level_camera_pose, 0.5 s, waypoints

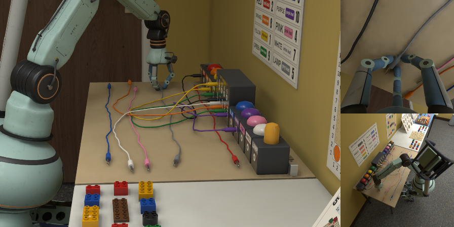R -34 537 2099, 4 100 0, -98 4 -18, 23, tips 0 -19 147, 17 10 146, -18 10 146. Base. Camera 1292, 0 29 96, 100 -1 0
R492634775504600500402504482023t500500500i500500500m500500500 B500500500

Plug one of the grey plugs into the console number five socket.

R492635774504600500402504482003t500515495i484491493m515491493
